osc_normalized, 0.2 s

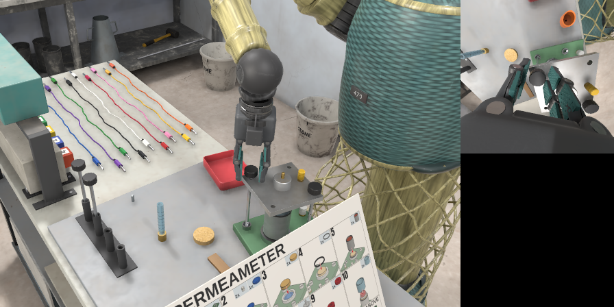R 593 104 215, 0 -1 -100, -84 55 -1, 37. Base. Camera 1047 772 840, -41 -69 -59, -87 49 4

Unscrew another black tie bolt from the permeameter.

[-0.001, 0.002, 0.001, 0.007, -0.007, -0.652, 0.34, 0.000, 0.000, 0.000]
